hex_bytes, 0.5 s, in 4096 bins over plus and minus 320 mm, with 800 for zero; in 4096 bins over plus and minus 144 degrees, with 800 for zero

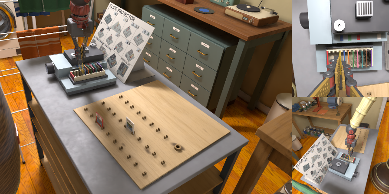R -232 526 987, -6 99 9, 84 0 54, 2. Base. Camera 671, 6 58 81, 100 -10 0

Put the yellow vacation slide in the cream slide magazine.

7ED7F6836800807800FFF800800800
